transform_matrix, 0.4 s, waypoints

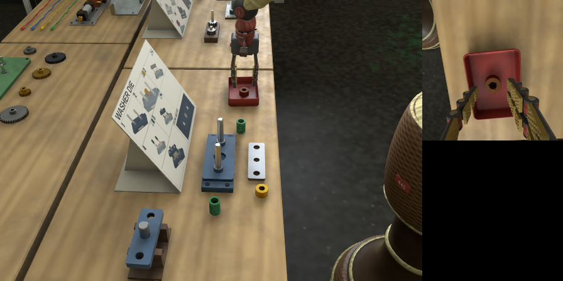R 458 -574 67, -3 -5 -100, 92 -39 0, 54. Camera 955 633 874, -22 -74 -64, -95 31 -3
matrix: 0.393 0.919 -0.026 0.458 0.918 -0.393 -0.052 -0.574 -0.058 -0.003 -0.998 0.067; gripper: 0.054

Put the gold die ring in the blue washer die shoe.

matrix: 0.393 0.919 -0.023 0.460 0.918 -0.393 -0.045 -0.539 -0.050 -0.004 -0.999 0.112
